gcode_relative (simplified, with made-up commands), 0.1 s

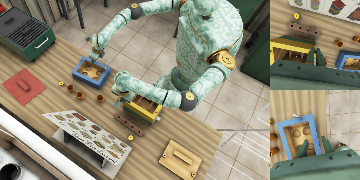R 699 -143 99, 19 -18 -97, -68 -73 0, 46. L 620 225 186, 1 0 -100, 64 -76 0, 8. Base. Camera 754 658 1175, -19 -43 -88, -95 30 7

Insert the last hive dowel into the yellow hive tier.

T2 G91 G1 X-13.9 Y-11.4 Z-0.1 A0.0 B0.0 C0.0 S0.0
